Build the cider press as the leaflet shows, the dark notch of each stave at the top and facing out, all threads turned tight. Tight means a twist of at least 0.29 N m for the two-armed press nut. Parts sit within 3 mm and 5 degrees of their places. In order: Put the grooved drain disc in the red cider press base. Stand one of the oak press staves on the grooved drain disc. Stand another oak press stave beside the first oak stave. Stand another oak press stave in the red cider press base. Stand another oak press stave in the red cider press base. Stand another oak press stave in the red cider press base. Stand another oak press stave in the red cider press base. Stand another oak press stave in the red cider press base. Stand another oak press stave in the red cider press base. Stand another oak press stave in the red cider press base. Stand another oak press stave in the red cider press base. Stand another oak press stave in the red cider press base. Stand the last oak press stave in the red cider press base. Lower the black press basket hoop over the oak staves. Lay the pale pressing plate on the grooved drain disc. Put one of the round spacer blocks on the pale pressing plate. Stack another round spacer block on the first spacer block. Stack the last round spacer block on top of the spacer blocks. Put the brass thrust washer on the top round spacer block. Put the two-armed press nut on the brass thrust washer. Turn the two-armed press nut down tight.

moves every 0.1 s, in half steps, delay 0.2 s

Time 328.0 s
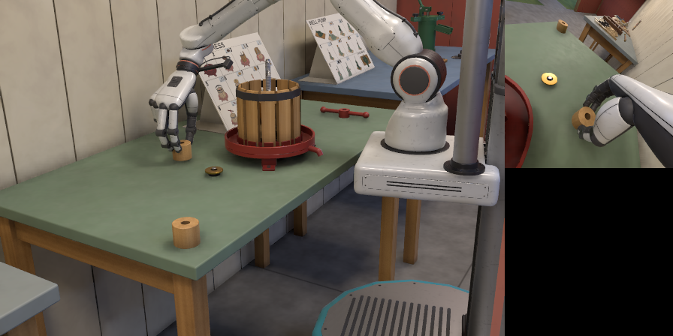C520 R444618642500600500448500415046t521533676i534601678m509601678r486558582l470559574e541509633

R552396509492494498500
R560398509493492496500r500502499
R564402510493490496500
R566402509495490496500
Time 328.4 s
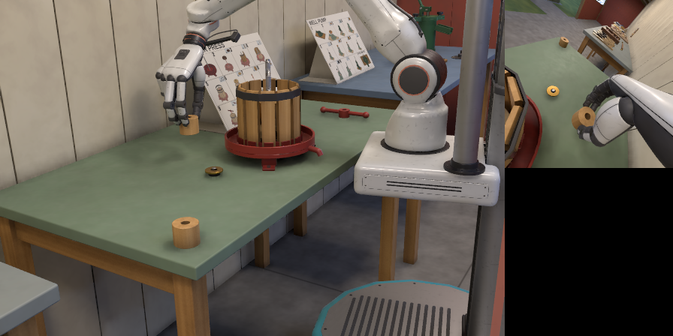C520 R452599643500600496451497413046t521533676i534601678m509601678r485560580l469559573e550502631

R572404508497490497500
R577404508497488497500
R578408510498488499500
R580414511500490500500
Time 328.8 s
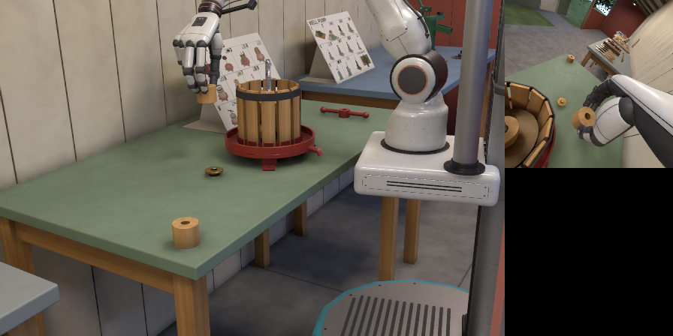C520 R466578644501600494457495410046t521533676i534601678m509601678r486561580l469559572e561494628

R587416510501490498500
R591422510502488499500
R595430511504488499500
R591448510505490497500
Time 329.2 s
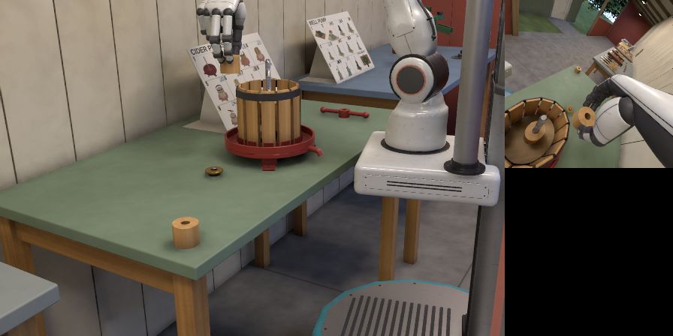C520 R483559646499600494464494407046t521533676i534601678m509601678r486561580l469559572e574488623

R581468509506492495500
R558496507506492495500
R532520503
R514526502
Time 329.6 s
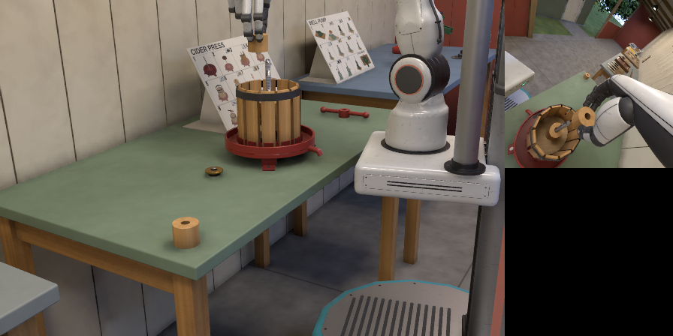C520 R502547648498600499471498404046t521533676i534601678m509601678r486561580l469559572e586485616

hold
R502502499
hold
hold
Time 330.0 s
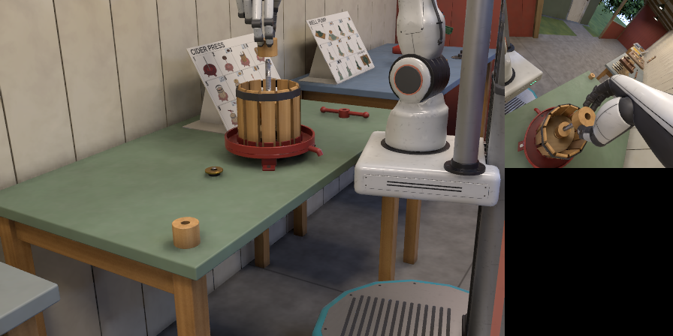C520 R507551648500600500473500404046t521533676i534601678m509601678r486561580l469559572e588484614

R501502502
R499506502
R499508502501502498500
R500506500
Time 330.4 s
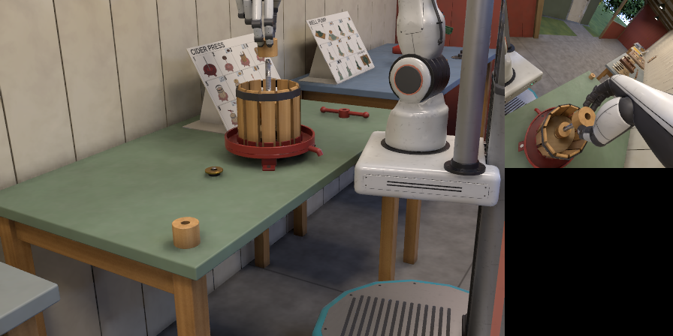C520 R507551648500600500473500404046t521533676i534601678m509601678r486561580l469559572e588484615

R502506501
R502508501
R502508501
R502508499
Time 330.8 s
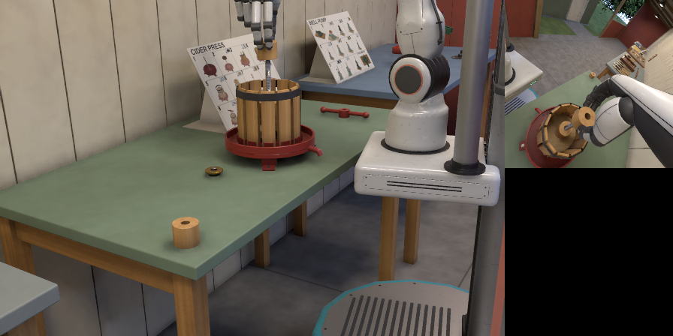C520 R506553649501600500472500404046t521533676i534601678m509601678r486561580l469559572e587484615

R502508499
R500508500
R500508500
hold
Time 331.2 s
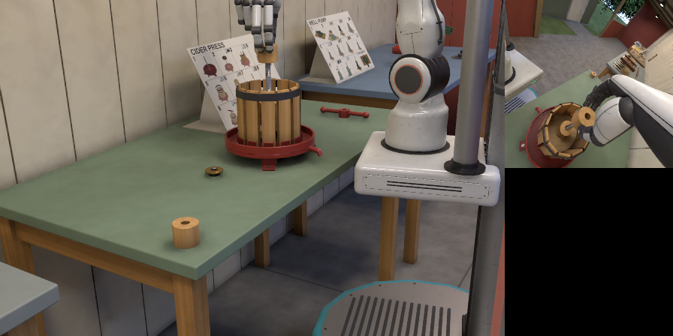C520 R507555648501600500472500404046t521533676i534601678m509601678r486561580l469559572e587484615

hold
hold
R502520501
R502542501
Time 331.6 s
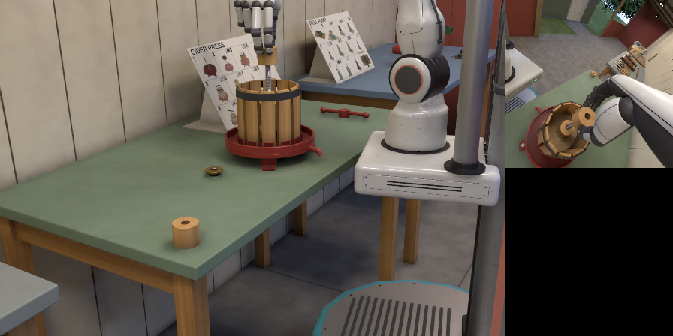C520 R506557649501600500472500404046t521533676i534601678m509601678r486561580l469559572e587484615

R500560500
R501564498
R502568499
R502566499
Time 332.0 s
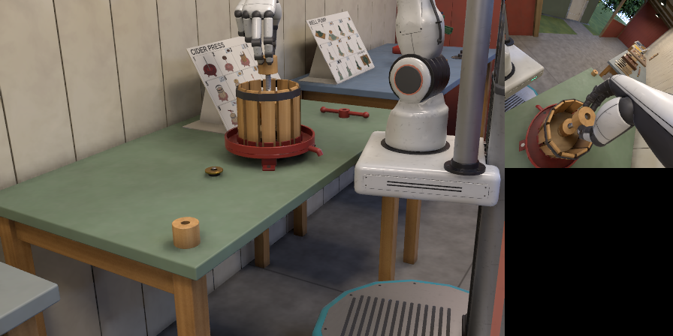C520 R506565649501600500472500404046t521533676i534601678m509601678r486561580l469559572e586485616

R502560499501500502500
R502548499
R500524500
R500506500
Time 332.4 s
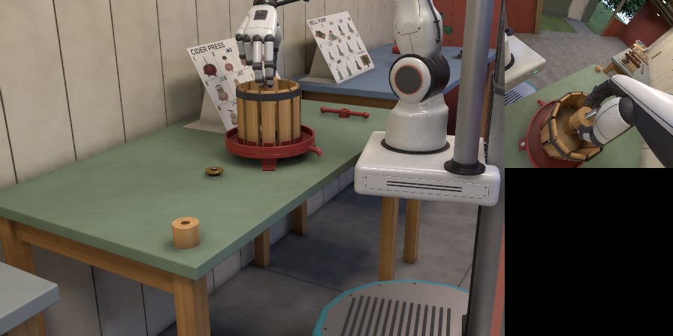C520 R506580649501600500472500404046t522533677i534600678m509601678r486561580l469559572e584485618

hold
hold
Rt501506499i500497499m500497499
R502498499t500499500i500499500m500499500
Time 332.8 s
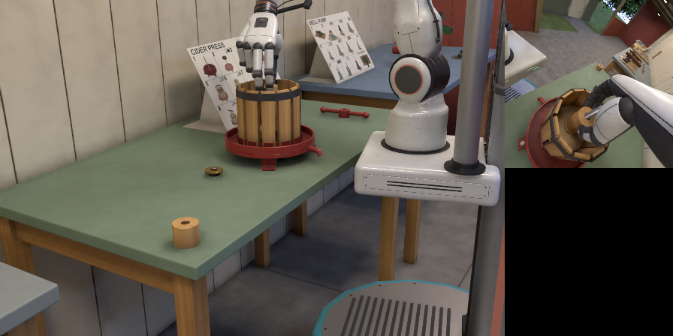C520 R506583649500600500472501404046t522533677i534600678m509601678r486561580l469559572e583485618

R502496499i500501500m500501500
Rt500499500i500502500m500502500
R500496500t500499500i500503500m500503500
Rt500498500i500503500m500503500
Rt500496500i500503500m500503500
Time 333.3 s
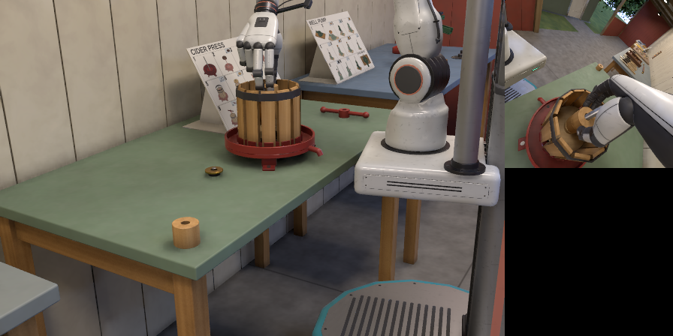C520 R506583648500600501472501404050t522531677i534602678m509602678r486561580l469559572e584485618

Rt500497500r500499502l500499502
R502496501r500500505
R502484501r500499506l501497507
R502470501r500495507l501499504
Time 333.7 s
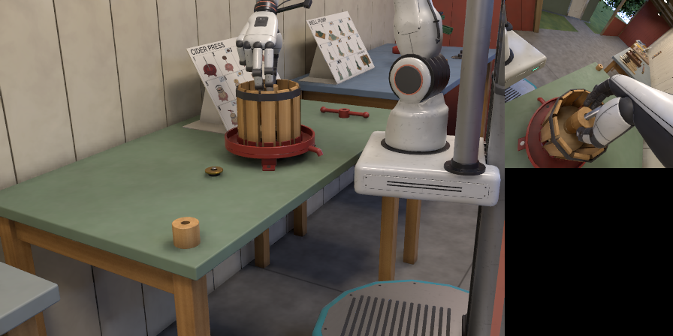C520 R506583649500600501472501404056t521528677i534605678m509606678r486561580l469559573e584485618

R500458500r500496506l501498508
R502450501t500498500i500502500m500502500r500498505
R502440501t500493500i500507500m500506500r500501505l501499505
R502432501498500499500i500506500r500500503
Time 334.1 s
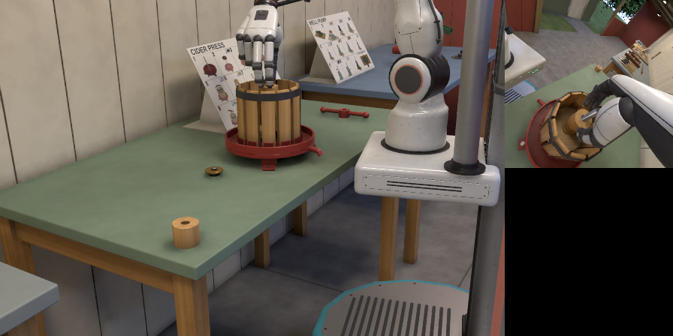C520 R506577649500600501472501404057t521527677i534606678m509606678r486557589l469557579e585485617

R501424498r500500502
R496426493499498498500r500500501l500500501
R486446469497492495500
R474472445496486493500
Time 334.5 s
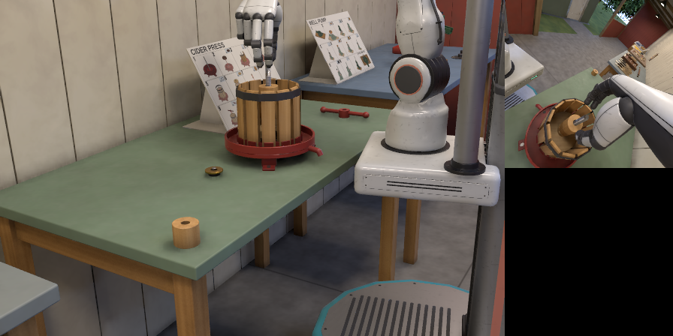C520 R506562648500600500472500404069t521521677i534612678m509612678r486557593l470556584e587484615

R463500419495482490500
R457520398493478490500
R455532391493478490500
R455536389493480490500
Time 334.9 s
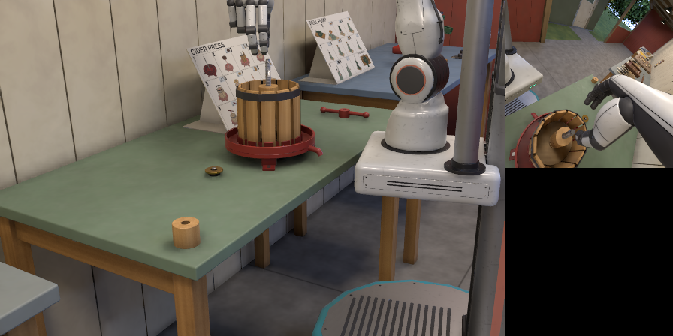C520 R501555637504600498482499402070t521521677i534612678m509612678r486557594l470556585e584485615

R458538392494482492500
R459540390495482494500
R461542389495484496500
R463544389497486497500
